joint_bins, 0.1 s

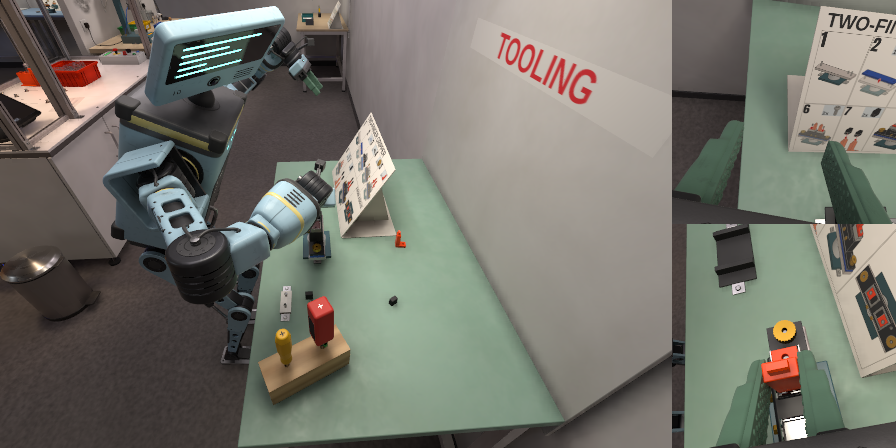R joints 130 63 -105 124 -58 49 -43, 411 -144 1012, 0 69 -72, 100 1 1, 21. L joints 113 80 -45 130 -90 93 42, 427 350 1186, 65 -10 -76, -15 -99 0, 58. Torso joints 420. Base. Camera 430 -892 1590, 5 75 -66, 100 -5 1

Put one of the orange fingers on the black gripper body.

127 128 128 128 128 128 128 1 128 128 128 128 128 128 128 134 128 128 128 128
